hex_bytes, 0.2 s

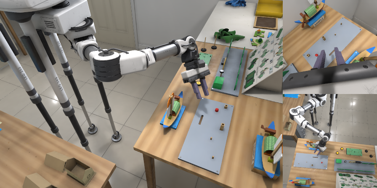R 219 595 610, 28 77 -57, -88 -3 -48, 30. Base. Camera 744, -5 68 73, 100 8 0

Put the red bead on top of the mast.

7C76838D970384D968B99800800800
